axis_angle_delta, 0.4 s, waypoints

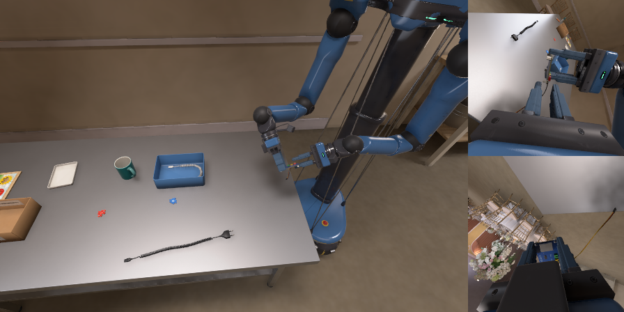R 537 -79 241, 20 74 -64, -71 -34 -61, 43. L 472 -55 236, 67 -60 -44, -22 -73 65, 20. Base. Camera 1096 191 941, -48 -47 -74, -71 70 2

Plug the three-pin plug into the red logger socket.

right position: -0.1 0.1 0.0; rotation: -0.25 -0.17 0.95 0.1; gripper: 3.3
left position: -0.7 0.5 0.4; rotation: 0.08 0.41 -0.91 0.1
base: 0.0 0.0 0.0
